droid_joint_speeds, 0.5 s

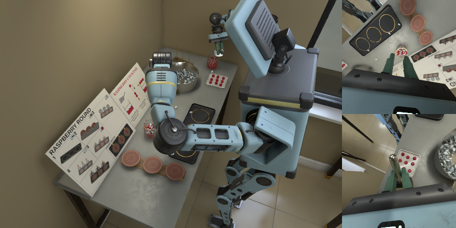R joints 111 75 -106 80 -61 105 -119, 362 -492 1044, -38 39 -84, 79 60 -8, 15. L joints 117 39 -83 102 105 -103 20, 438 181 1187, 0 -1 -100, 71 70 0, 25. Torso joints 498. Base. Camera 81 900 1970, 27 -62 -74, -91 -42 1

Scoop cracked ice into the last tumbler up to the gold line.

[0.04, 0.04, 0.02, 0.13, -0.08, -0.03, 0.10, 1.00, 0.00, 0.00, 0.00, 0.00, 0.00, 0.00, 0.00, 0.77, 0.000, 0.000, 0.000, 0.000]
